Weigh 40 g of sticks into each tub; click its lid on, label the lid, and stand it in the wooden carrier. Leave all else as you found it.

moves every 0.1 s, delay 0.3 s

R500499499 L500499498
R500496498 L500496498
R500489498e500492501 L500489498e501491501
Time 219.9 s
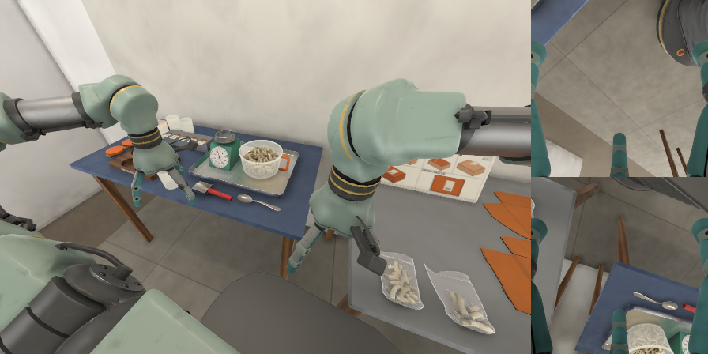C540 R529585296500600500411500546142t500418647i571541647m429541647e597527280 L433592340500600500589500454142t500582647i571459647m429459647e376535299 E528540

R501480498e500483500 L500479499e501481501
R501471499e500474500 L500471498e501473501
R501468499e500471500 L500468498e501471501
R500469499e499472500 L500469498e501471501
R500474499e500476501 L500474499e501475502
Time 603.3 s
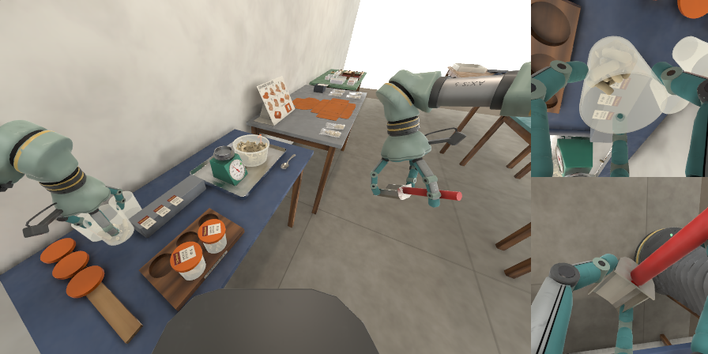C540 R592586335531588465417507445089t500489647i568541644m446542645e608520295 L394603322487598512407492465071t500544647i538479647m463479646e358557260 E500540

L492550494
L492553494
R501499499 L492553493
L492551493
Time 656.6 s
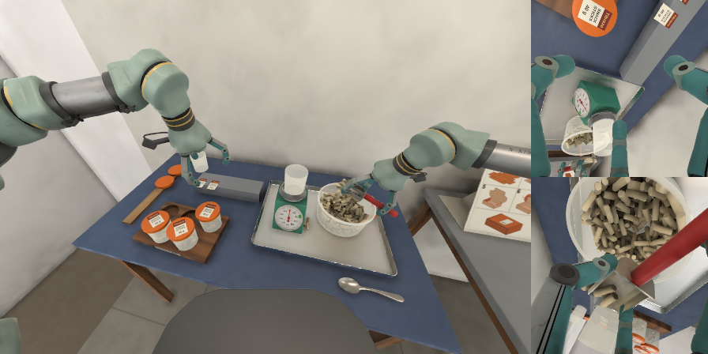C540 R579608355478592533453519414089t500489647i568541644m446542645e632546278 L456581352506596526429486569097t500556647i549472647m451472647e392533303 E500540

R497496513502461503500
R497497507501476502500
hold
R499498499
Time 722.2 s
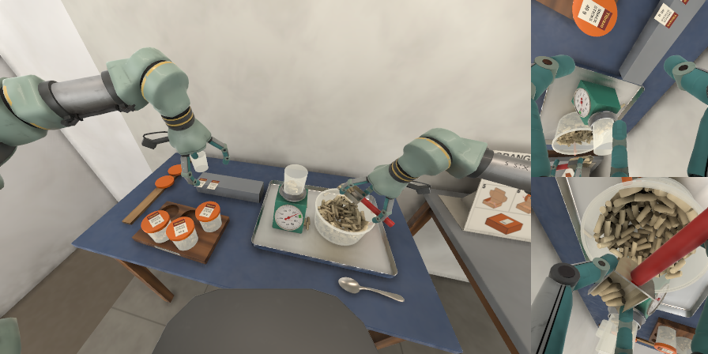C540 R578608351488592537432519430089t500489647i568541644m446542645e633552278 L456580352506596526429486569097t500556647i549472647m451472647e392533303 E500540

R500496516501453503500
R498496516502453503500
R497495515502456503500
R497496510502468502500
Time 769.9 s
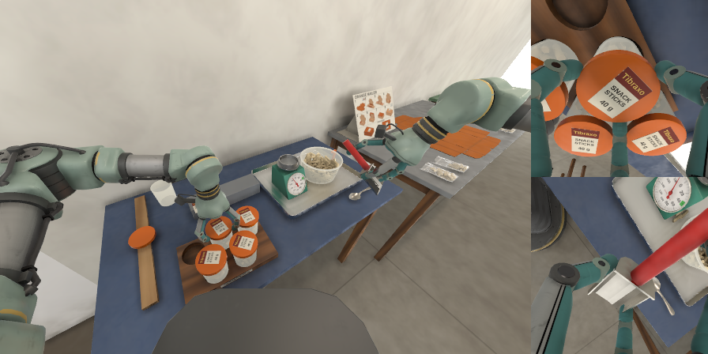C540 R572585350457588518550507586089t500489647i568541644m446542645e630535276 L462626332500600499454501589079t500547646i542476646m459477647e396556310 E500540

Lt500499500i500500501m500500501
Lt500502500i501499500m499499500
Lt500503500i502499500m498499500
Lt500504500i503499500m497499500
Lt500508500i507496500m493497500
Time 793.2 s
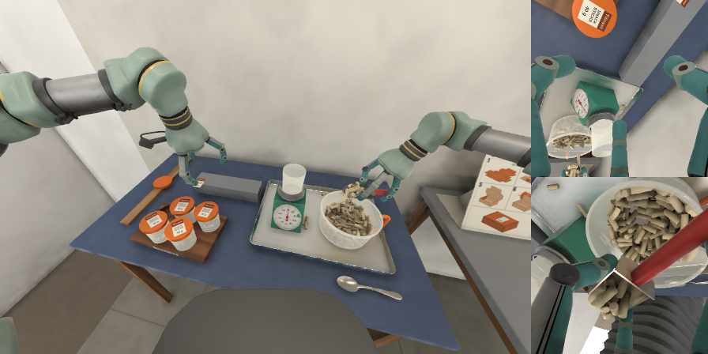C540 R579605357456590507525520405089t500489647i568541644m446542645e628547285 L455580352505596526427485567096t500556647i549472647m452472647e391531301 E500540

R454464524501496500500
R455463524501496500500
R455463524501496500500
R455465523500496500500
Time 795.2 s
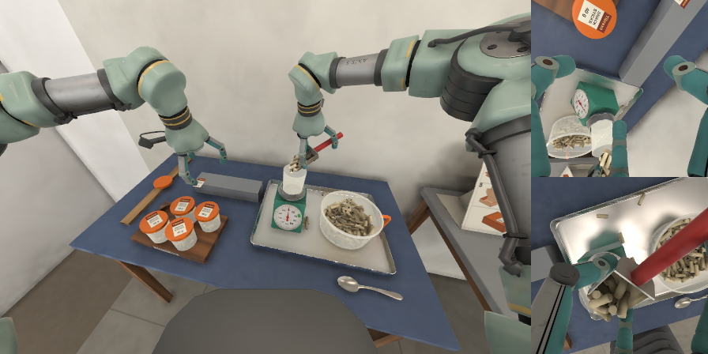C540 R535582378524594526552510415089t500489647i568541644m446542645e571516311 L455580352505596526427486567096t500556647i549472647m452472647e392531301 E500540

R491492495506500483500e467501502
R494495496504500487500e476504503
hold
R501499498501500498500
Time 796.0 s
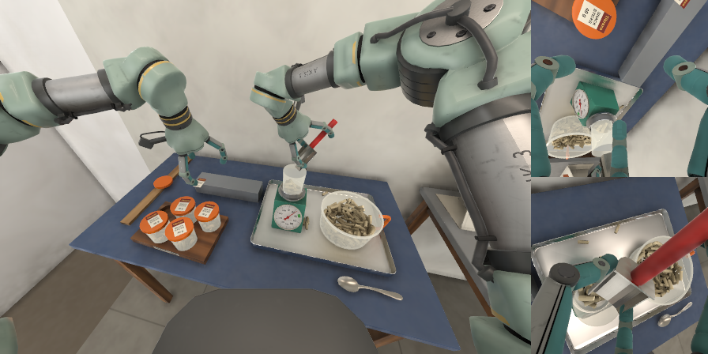C540 R532579376552578536554502416089t500489647i568541644m446542645e552510310 L455580352505596526427486567096t500556647i549472647m452472647e392531301 E500540

hold
hold
hold
R502499499
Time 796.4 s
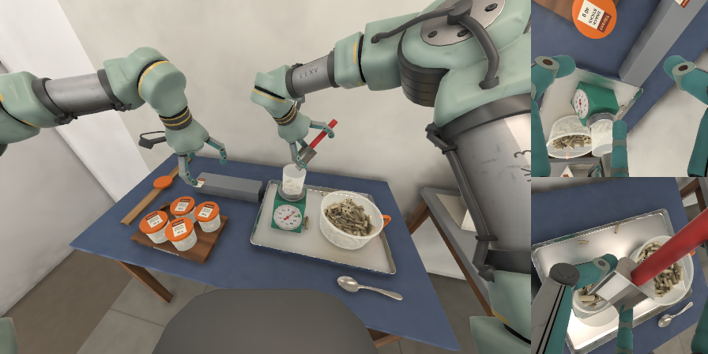C540 R532579376551578536554503416089t500489647i568541644m446542645e552510310 L455580352505596526427486567096t500556647i549472647m452472647e392531301 E500540

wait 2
R503484498
R508472495500502500500
R522474485500510499500
R537492474500519499500e520498498
R550513466500525499500e529506503
R555525464500527499500e535513506
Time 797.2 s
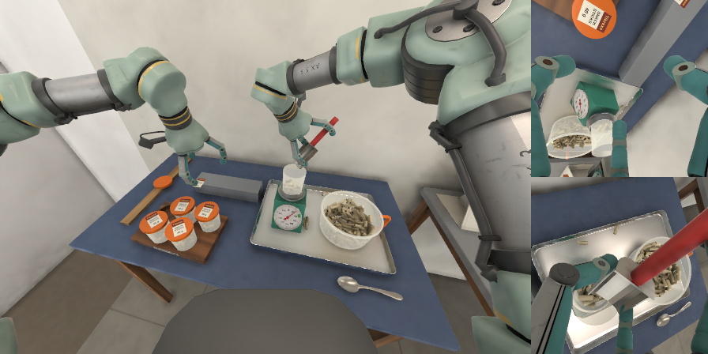C540 R533575376552578535554503416089t500489647i568541644m446542645e553509309 L455580352505596526427486567096t500556647i549472647m452472647e392531301 E500540

R557530464499527498500e538518507
R557531463499528498500e539520507
R556531463499528498500e541521505
R556530462500528498500e544525504
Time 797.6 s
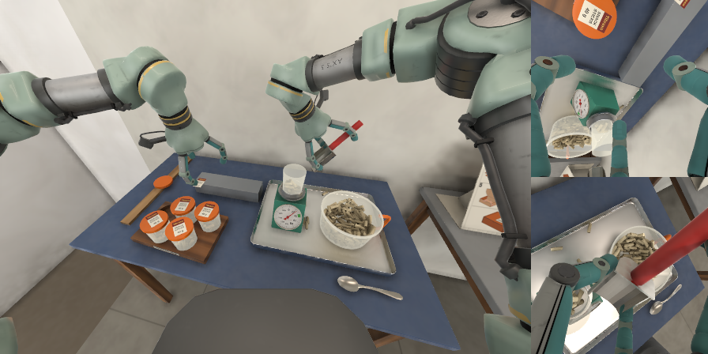C540 R547576367559577522532502405089t500489647i568541644m446542645e562508308 L455580352505596526427486567096t500556647i549472647m452472647e392531301 E500540

R556531462499527498500e546528502
R557531463499527498500e547529499
R557531464499527498500e548532496
R556530464500527498500e548531492
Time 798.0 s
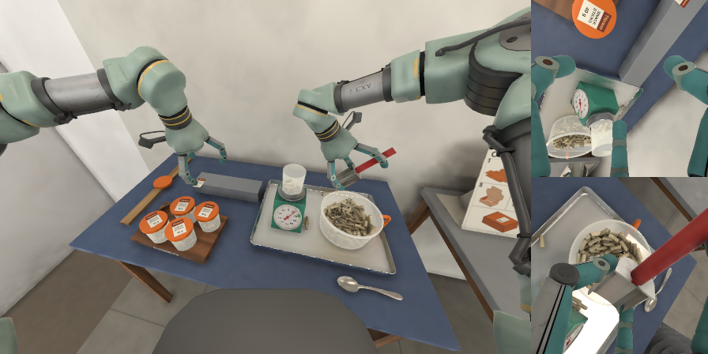C540 R566587354565576501500501400089t500489647i568541644m446542645e576514309 L455580352505596526427486567096t500556647i549472647m452472647e392531301 E500540

R550527467500524498500
R541524473500520498500
R522530486500513499500
R503538499
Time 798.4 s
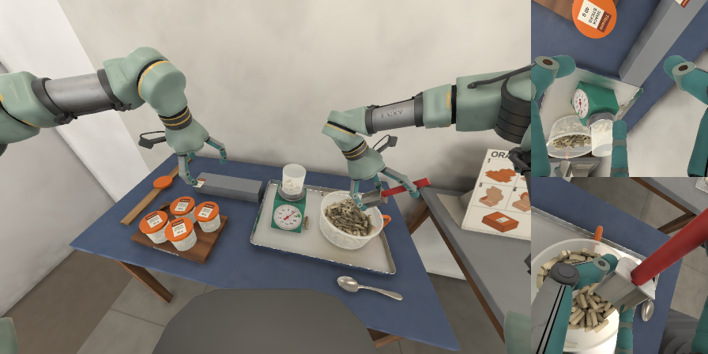C540 R586598341563575480468501405089t500489647i568541644m446542645e594524307 L455580352505596526427486567096t500556647i549472647m452472647e392531301 E500540

R490545508
R485544511499500499500
R484537512496500496500
R483529512495500494500
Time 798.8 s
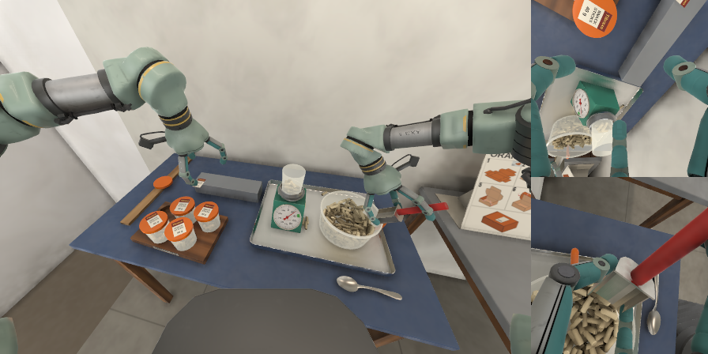C540 R595609335559574468451502413089t500489647i568541644m446542645e602533306 L455580352505596526427485567096t500556647i549472647m452472647e391531301 E500540

R486524509498500498500
R490524505503499503500
R492522504505499506500
R491519506505499505500 L501498498
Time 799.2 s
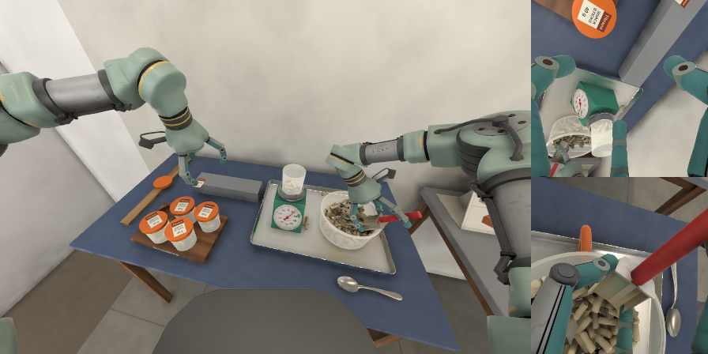C540 R590622339562571465451500413089t500489647i568541644m446542645e594543314 L455580352505596526427486567096t500556647i549472647m452472647e392531301 E500540

R487512511503500504500
R483507514503500503500
R481503516504500504500
R481502515505500505500
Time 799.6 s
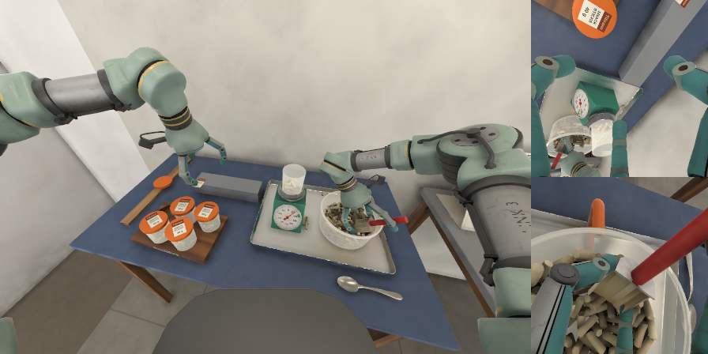C540 R587630342559574468451501413089t500489647i568541644m447542645e592549316 L455580352505596526427485567096t500556647i549472647m452472647e391531301 E500540

R483501513506500507500
R485499512507500508500
R487497511508500508500
R487496511509500508500
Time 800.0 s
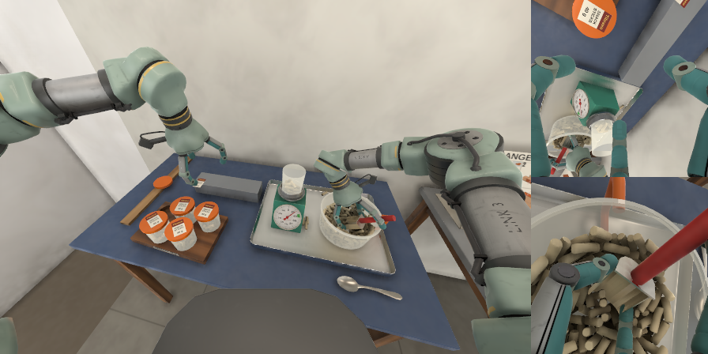C540 R582632347556578471451503413089t500489647i568541644m447542645e589552317 L455580352505596526427486567096t500556647i549472647m452472647e392531301 E500540

R488493510509500509500
R490490509509500509500
R492487506509500510500
R494485504509500510500
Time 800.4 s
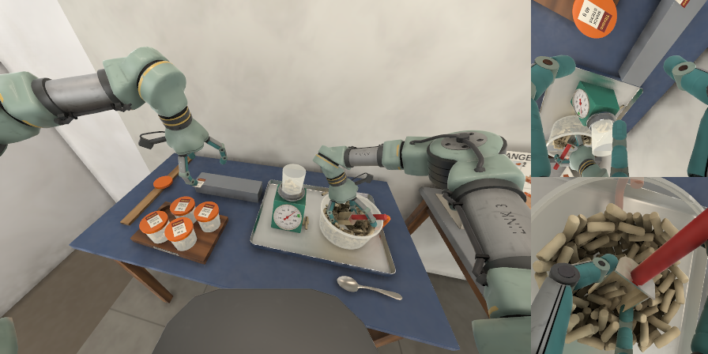C540 R577633351549584477451505413089t500489647i568541644m447542645e590552317 L455580352505596526427485567096t500556647i549472647m452472647e391531301 E500540

R497483501509500510500
R500482499509500511500
R503482496511500512500
R506482494512500514500
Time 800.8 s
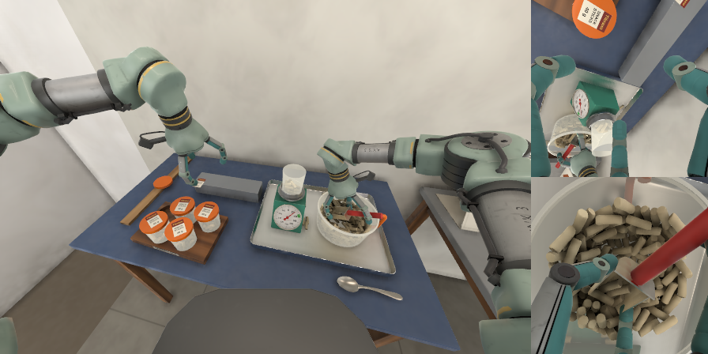C540 R573630354539591486450508414089t500489647i568541644m446542645e596551314 L455580352505596526427486567096t500556647i549472647m452472647e392531301 E500540

R509481491515500517500
R512481488517500519500
R516482484519500521500
R518482483518498521500
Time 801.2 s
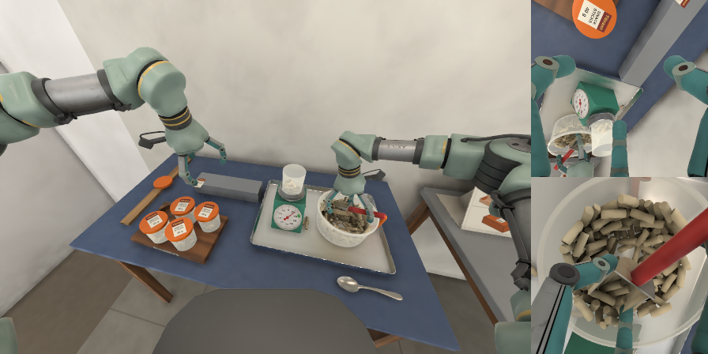C540 R573624354526596498449512415089t500489647i568541644m446542645e607550307 L455580352505596526427486567096t500556647i549472647m452472647e392531301 E500540

R516479491514488520500
R510477502510477518500
R505476512508468515500
R503478515507464514500
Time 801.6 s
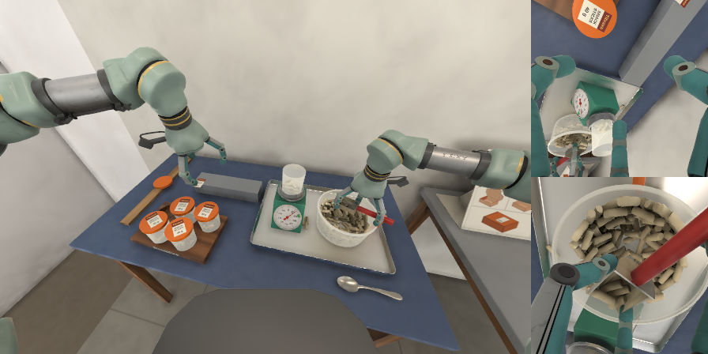C540 R577619350503598518446517418089t500489647i568541644m446542645e625553290 L455580352505596526427486567096t500556647i549472647m452472647e391531301 E500540

R502481515505462511500
R501483514503461509500
R499486514502460506500
R498489513501462505500
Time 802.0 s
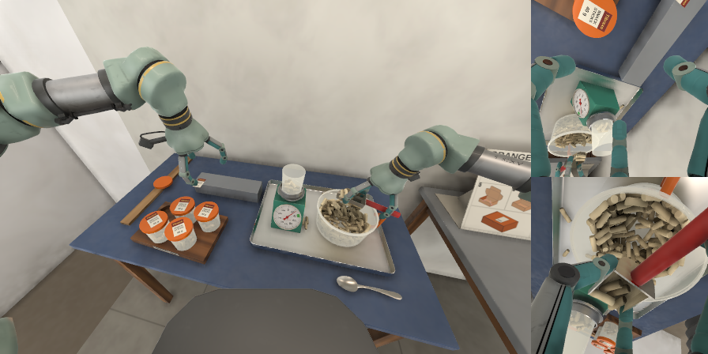C540 R579611353477594525470518406089t500489647i568541644m446542645e633556280 L455580352505596526427485567096t500556647i549472647m452472647e391531301 E500540

R497493509501473503500
hold
hold
hold
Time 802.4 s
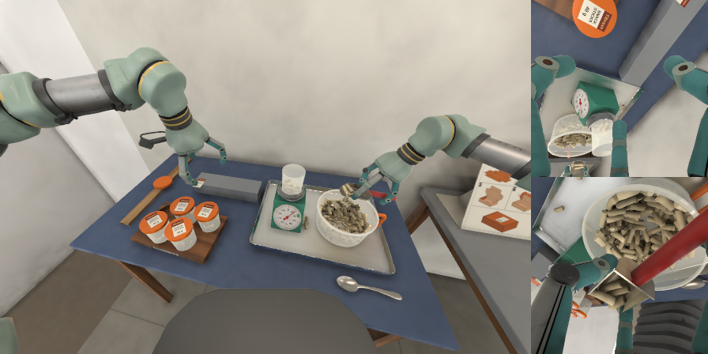C540 R579607358460591513513519403089t500489647i568541644m446542645e629555284 L455580352505596526427485567096t500556647i549472647m452472647e391531301 E500540

hold
R500498499500500500500
hold
R499499500500499500500
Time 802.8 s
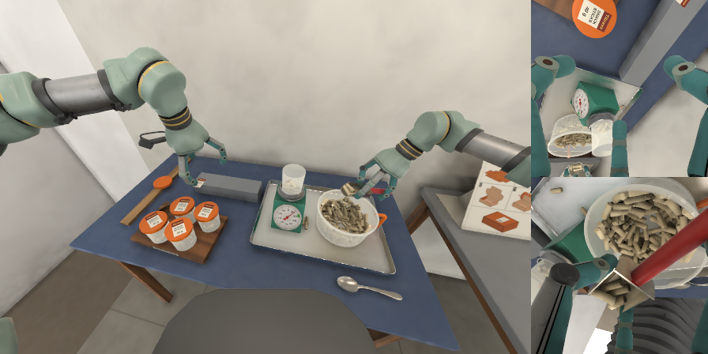C540 R579606359457590508524520405089t500489647i568541644m446542645e628555287 L455580352505596526427485567096t500556647i549472647m452472647e391531301 E500540

R491496503
R480491509500498500500
R466484516500497500500
R456479522500495499500
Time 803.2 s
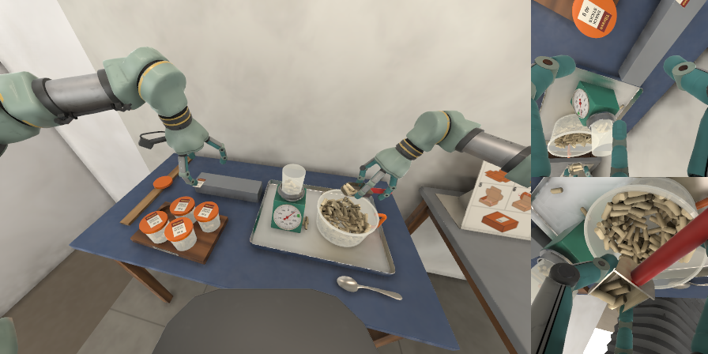C540 R579606359457590508524520405089t500489647i568541644m446542645e628555287 L455580352505596526427485567096t500556647i549472647m452472647e391531301 E500540

R449477525500495499500
R447476526500495499500
R447476526500495500500
R447475526501495500500
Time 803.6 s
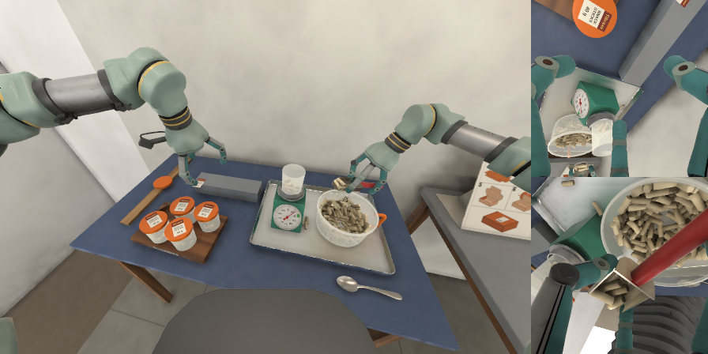C540 R570602364456590506528520406089t500489647i568541644m446542645e622553294 L455580352504596526427485567096t500556647i549472647m452472647e391531301 E500540

R451478523501495500500
R457480520501496500500
R467483513503495491500
R474484506508494479500
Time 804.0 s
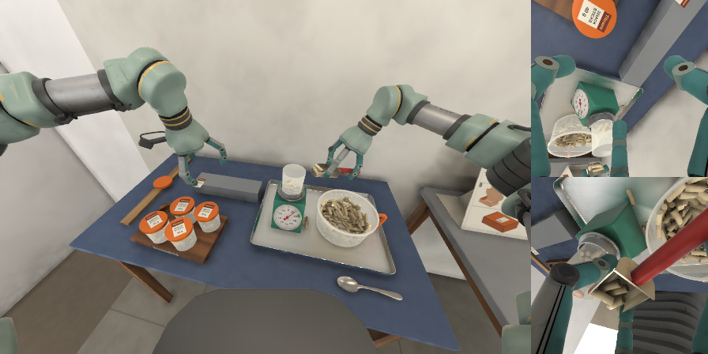C540 R553595373457590503533519408089t500489647i568541644m446542645e608548306 L455580352505596526427485567096t500556647i549472647m452472647e392531301 E500540

R480484499512494467500
R483484495514496462500
R486484494514499461500
R488485494514500463500
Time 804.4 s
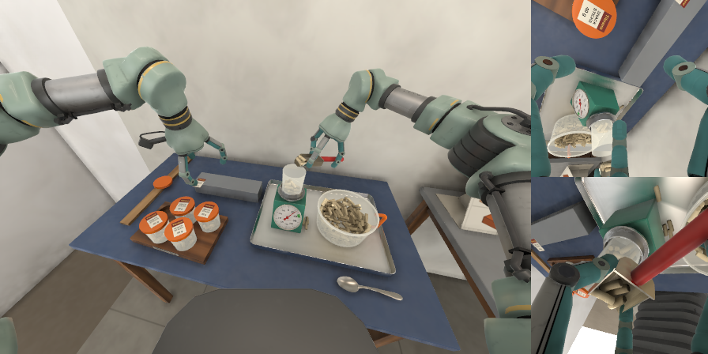C540 R540589378464593504541519411089t500489647i568541644m446542645e594542313 L455580352505596526427485567096t500556647i549472647m452472647e391531301 E500540

R491486495513500467500
R493488496511500472500
R494490497509500477500
R493491496507500481500
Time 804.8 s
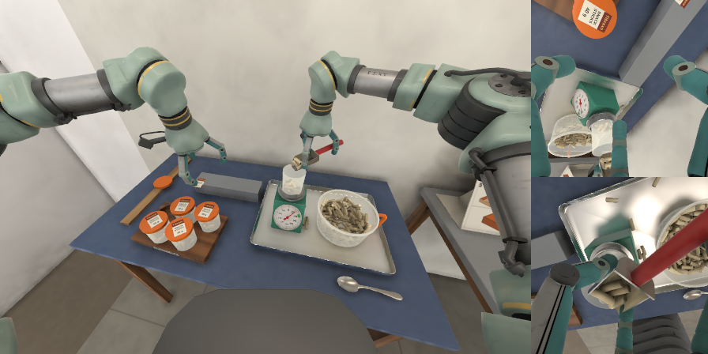C540 R536585378507598519551513415089t500489647i568541644m446542645e580527315 L455580352505596526427485567096t500556647i549472647m452472647e392531301 E500540

R492492495507500482500
R491492494507500482500
R493494495505500485500
hold
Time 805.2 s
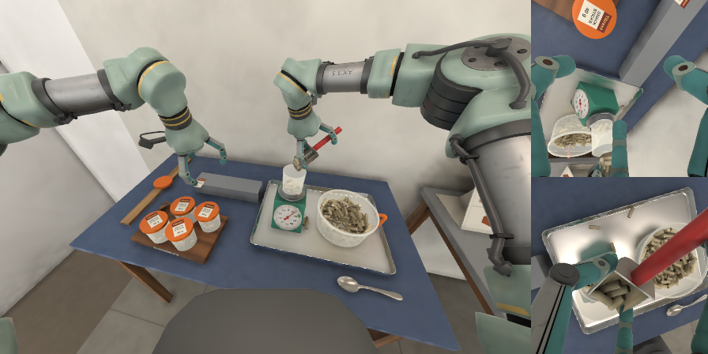C540 R534581377536588530554507416089t500489647i568541644m446542645e567519314 L455580352505596526427486567096t500556647i549472647m452472647e392531301 E500540

R500498498501500497500
hold
hold
hold
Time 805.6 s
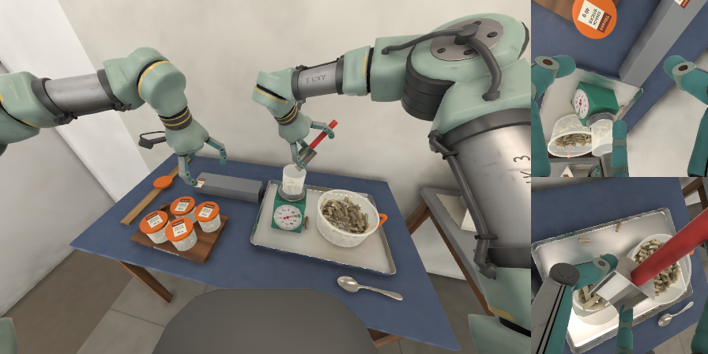C540 R532579376551579536555502416089t500489647i568541644m446542645e558516313 L455580352505596526427486567096t500556647i549472647m452472647e392531301 E500540

hold
R501484498
R505472496500501500500
R520475488500508500500
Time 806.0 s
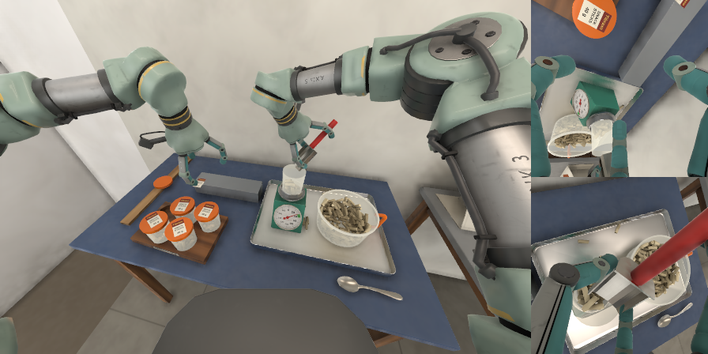C540 R532579376551578536555503416089t500489647i568541644m446542645e557516313 L455580352505596526427486567096t500556647i549472647m452472647e392531301 E500540

R536492478500517500500
R549512471500523500500
R554524468500525500500
R555530468499525500500
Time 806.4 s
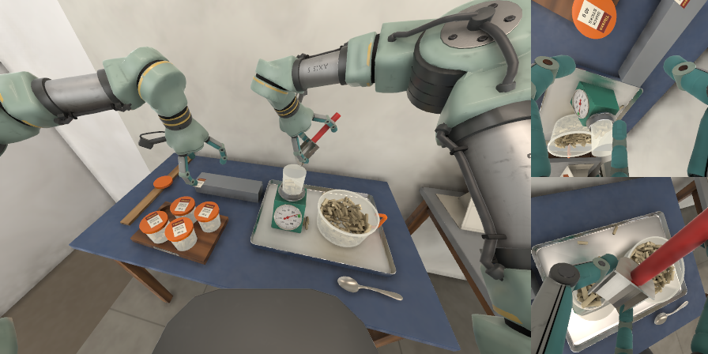C540 R534573375552578535553503415089t500489647i568541644m446542645e558512311 L455580352505596526427486567096t500556647i549472647m452472647e392531301 E500540

R554532468499525500500
R554531468499525500500
R554531467500525499500
R554531467500525499500
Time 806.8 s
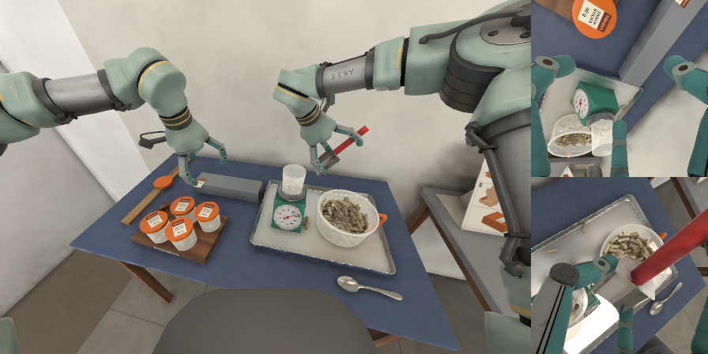C540 R551579365559578520528503404089t500489647i568541644m446542645e569513310 L455580352505596526427486567096t500556647i549472647m452472647e392531301 E500540

R554531467500526499500
R554531468500525500500
R554530469500525500500
R548528472500522500500
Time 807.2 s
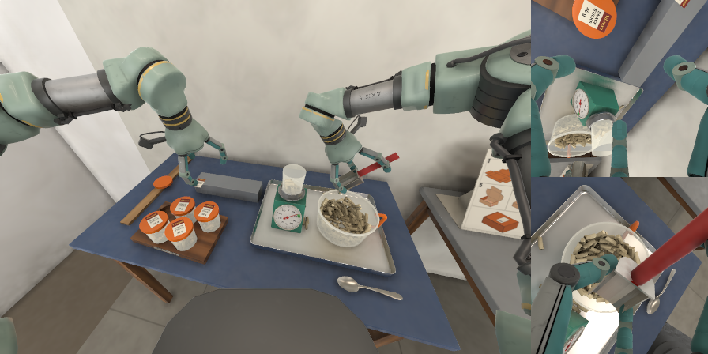C540 R569590354562578502499503400089t500489647i568541644m446542645e582518309 L455580352505596526427486567096t500556647i549472647m452472647e392531301 E500540

R540525477500519500500
R520530488
R502538499
R488544507499501499500
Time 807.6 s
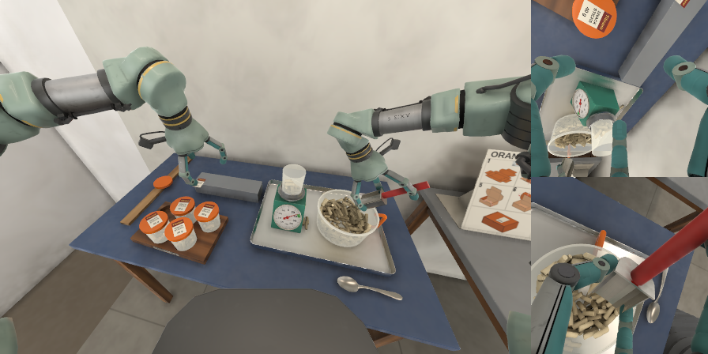C540 R587601343560578483470503405089t500489647i568541644m446542645e597525306 L455580352505596526427486567096t500556647i549472647m452472647e391531301 E500540

R484545510
R484538509500500500500
R486531508
R487524507
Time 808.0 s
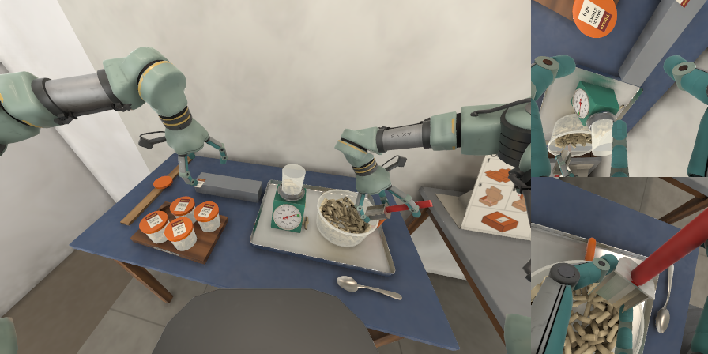C540 R591613342558578477461503408089t500489647i568541644m446542645e599534309 L455580352505596526427485567096t500556647i549472647m452472647e391531301 E500540

R487522506
R487519506502500502500
R487516507503500504500
R485508510502499503500
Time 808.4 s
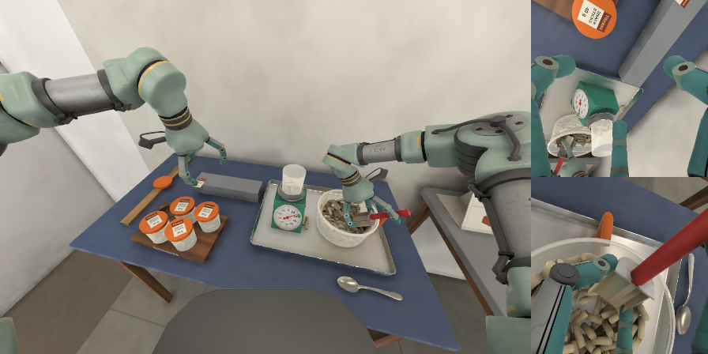C540 R586625345558578477460502408089t500489647i568541644m446542645e594543314 L455580352505596526427486567096t500556647i549472647m452472647e392531301 E500540

R482502512501497502500
R482497511502496503500
R484496509505495507500
R487494507506495509500
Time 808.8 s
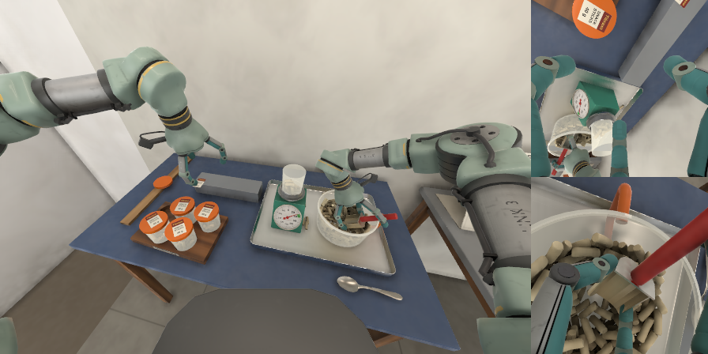C540 R582631347556580478460503408089t500489647i568541644m446542645e591549316 L455580352505596526427486567096t500556647i549472647m452472647e392531301 E500540

R488492507507495510500
R490490506507495511500
R493488505508496513500e524501488
R497485502508498514500
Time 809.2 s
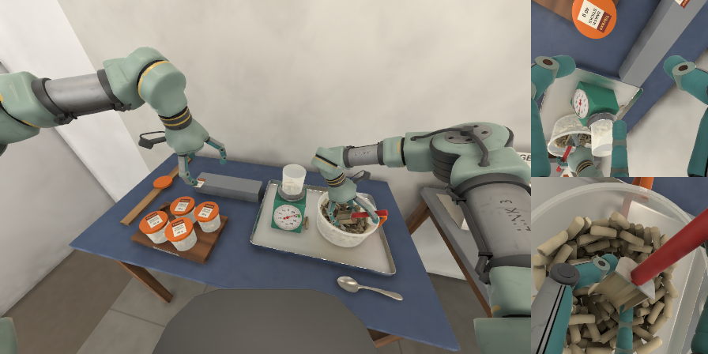C540 R576631351552584485465504406089t500489647i568541644m446542645e590548316 L455580352505596526427486567096t500556647i549472647m452472647e392531301 E500540

R501484499509499515500
R505482496510500517500
R508483494511500519500
R512483492512500522500
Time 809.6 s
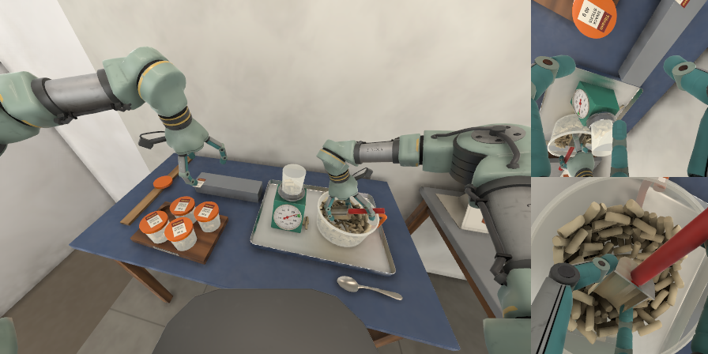C540 R573628354541591494469508405089t500489647i568541644m446542645e598548313 L455580352505596526427486567096t500556647i549472647m452472647e392531301 E500540

R515484490514500525500
R520485488516500529500
R522486487516498530500
R517483495512488526500
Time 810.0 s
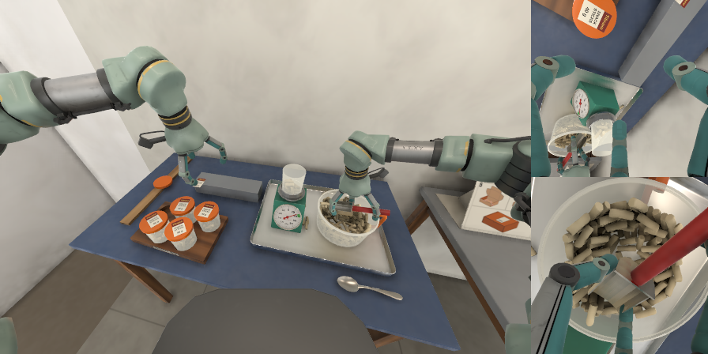C540 R574623353520598506467513406089t500489647i568541644m446542645e613548302 L455580352505596526427486567096t500556647i549472647m452472647e392531301 E500540

R508479505507475519500
R500475514503465513500
R496475518502462510500
R495474518501461510500
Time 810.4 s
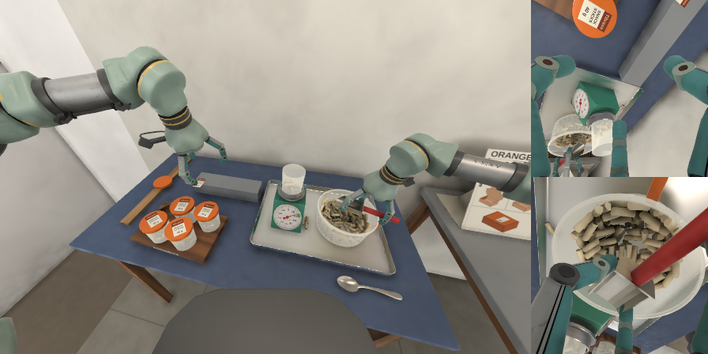C540 R580618350487596523465517408089t500489647i568541644m446542645e631555281 L455580352505596526427485567096t500556647i549472647m452472647e391531301 E500540

R496476517502463509500
R497481511502473507500
hold
R499496500501495501500
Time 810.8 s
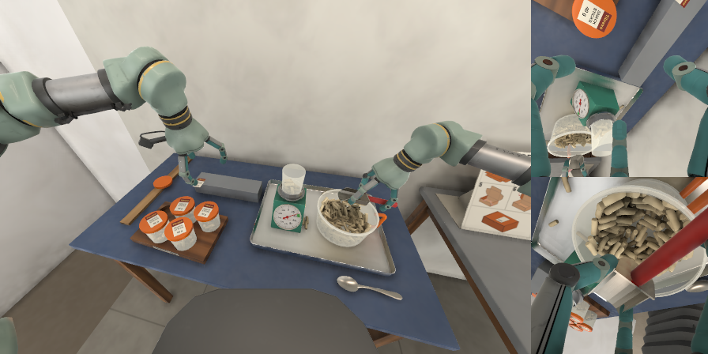C540 R579610355465592516503518402089t500489647i568541644m446542645e631555282 L455580352505597526427486567096t500556647i549472647m452472647e392531301 E500540

R499498498
hold
R500499499500500498500
R503498499501500492500
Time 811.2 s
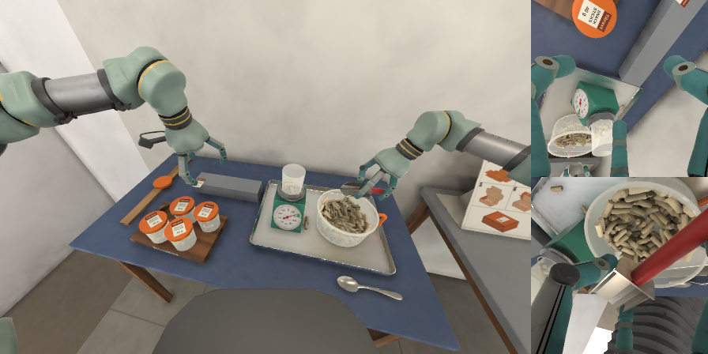C540 R578606358456590508524520405089t500489647i568541644m446542645e628554287 L455580352505596526427485567096t500556647i549472647m452472647e391531301 E500540

R506497500503500483500
R509496500505499474500
R512496500506499468500
R513496500507499465500
